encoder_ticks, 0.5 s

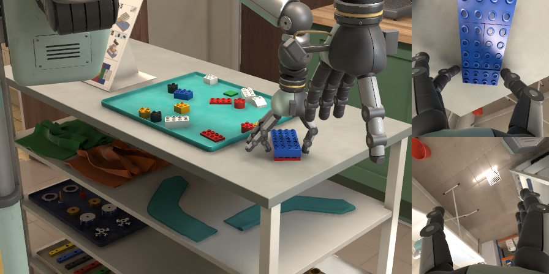R joints 3 130 -11 106 -70 36 17, 383 -551 345, 0 0 -100, 0 100 0, 126, tips 0 -75 145, 23 74 147, 0 74 147, -23 74 147. L joints 87 9 -113 70 -68 6 -46, 567 58 28, -4 1 -100, 95 -32 -4, 72, tips 0 46 145, 23 -88 140, 0 -44 147, -23 -91 139. Torso joints 819. Base. Camera -42 -1297 702, 26 88 -40, 96 -29 -1
2082,3523,1918,3256,1249,2454,2246,126,0,-75,145,23,74,147,0,74,147,-23,74,147,3032,2151,758,2848,1275,2119,1525,72,0,46,145,23,-88,140,0,-44,147,-23,-91,139,819,0,0,2048

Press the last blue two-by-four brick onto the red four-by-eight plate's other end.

2083,3522,1918,3256,1249,2454,2247,126,0,-75,145,23,74,147,0,74,147,-23,74,147,3050,2162,770,2875,1263,2117,1538,74,0,47,145,23,-102,130,0,-45,147,-23,-102,130,819,0,0,2048
